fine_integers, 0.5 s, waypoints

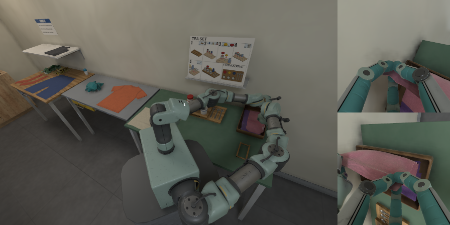R 700 134 134, 45 33 -83, -85 -13 -51, 0, tips 0 -4 148, 8 3 148, -4 8 148. L 854 269 136, 81 22 -54, 7 -96 -28, 0, tips 0 5 148, 6 -3 148, -8 -6 149. Base. Camera -11 -360 892, 15 74 -66, 95 -30 -13
69957,13444,13410,-20101,16008,-2045,0,0,-404,14814,778,277,14832,-427,814,14758,85361,26946,13591,-25331,920,-13162,0,0,530,14826,571,-340,14777,-759,-638,14892,0,0,0

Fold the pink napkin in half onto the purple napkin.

69915,13535,12747,-20235,16007,-2279,643,0,1080,13954,-1056,-642,13674,885,-528,13646,85479,27141,12959,-25301,1025,-13245,788,0,-1025,13949,-1067,675,13607,1095,638,13631,8,-5,-3
